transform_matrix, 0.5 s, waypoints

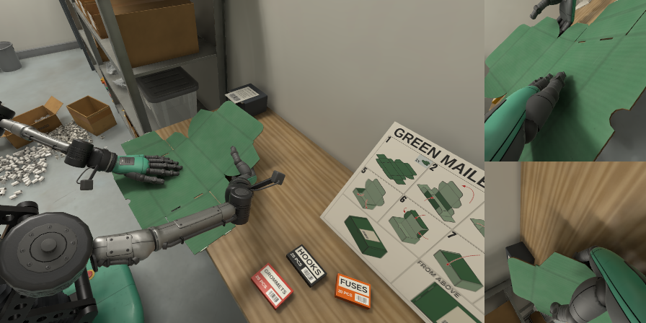R 693 -130 884, 26 95 15, 50 0 -86, 46, tips 15 17 124, 21 78 125, 4 78 125, -13 79 121, -28 79 109. L 447 12 762, 21 -6 -98, -92 32 -22, 33, tips 56 -104 74, 26 -146 94, 4 -158 96, -18 -147 94, -40 -123 85. Base. Camera 406 -568 1394, 40 58 -72, 83 -56 1
right matrix: 0.822 0.505 0.262 0.693 -0.302 -0.004 0.953 -0.130 0.482 -0.863 0.149 0.884; gripper: 0.046; thumb: 0.015 0.017 0.124; index: 0.021 0.078 0.125; middle: 0.004 0.078 0.125; ring: -0.013 0.079 0.121; little: -0.028 0.079 0.109
left matrix: -0.327 -0.922 0.208 0.447 -0.945 0.322 -0.060 0.012 -0.011 -0.216 -0.976 0.762; gripper: 0.033; thumb: 0.056 -0.104 0.074; index: 0.026 -0.146 0.094; middle: 0.004 -0.158 0.096; ring: -0.018 -0.147 0.094; little: -0.040 -0.123 0.085
base: 0.000 0.000 0.000

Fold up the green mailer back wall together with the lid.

right matrix: 0.725 0.675 0.136 0.672 -0.224 0.045 0.974 -0.134 0.651 -0.736 0.184 0.909; gripper: 0.043; index: 0.020 0.075 0.125; middle: 0.004 0.075 0.125; ring: -0.012 0.077 0.121; little: -0.027 0.079 0.109
left matrix: -0.325 -0.931 0.164 0.446 -0.946 0.322 -0.044 0.015 -0.012 -0.169 -0.985 0.754; gripper: 0.017; index: 0.028 -0.144 0.095; middle: 0.005 -0.149 0.106; ring: -0.018 -0.143 0.100; little: -0.040 -0.123 0.084
